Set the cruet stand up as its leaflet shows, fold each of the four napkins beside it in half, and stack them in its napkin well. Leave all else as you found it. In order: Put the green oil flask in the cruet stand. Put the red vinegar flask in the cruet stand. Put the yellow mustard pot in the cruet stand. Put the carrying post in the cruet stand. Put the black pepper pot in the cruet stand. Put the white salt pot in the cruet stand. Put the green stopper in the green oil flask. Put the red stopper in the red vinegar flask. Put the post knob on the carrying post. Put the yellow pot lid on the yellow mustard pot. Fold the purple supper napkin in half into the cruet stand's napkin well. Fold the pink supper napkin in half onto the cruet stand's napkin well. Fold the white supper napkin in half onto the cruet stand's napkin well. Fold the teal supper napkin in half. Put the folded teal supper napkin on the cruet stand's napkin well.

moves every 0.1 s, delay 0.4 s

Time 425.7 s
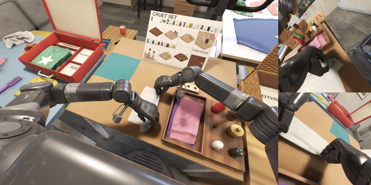C557 R528645347495600502407495537000t514542625i522552626m503550627r487547622l472549609e597585277 L509642304508600498406508532020t515470624i521436625m504436626r487435621l472433609e408593311 E520554

hold
L501499499500500500500
hold
hold
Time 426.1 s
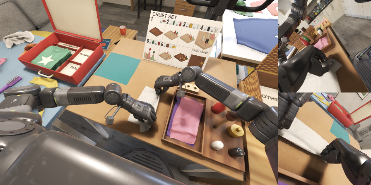C557 R528645347495600502407495537000t514542625i522552626m503550627r487547622l472549609e597585277 L507642303523597493407524528020t515470624i521436625m504436626r487435621l472433609e399591305 E520554

hold
L500501499
L500504500500500501500
L500507500500500502500
L501509499501500502500
L501508499501500502500
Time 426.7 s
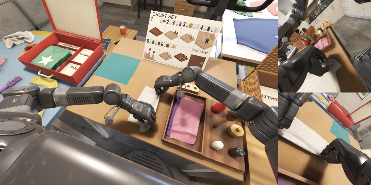C557 R528645347495600502407495537000t514542625i522552626m503550627r487547622l472549609e597585277 L507642303523597493407524528020t515470624i521436625m504436626r487435621l472433609e399591305 E520554

L501505499
hold
L500500499
hold
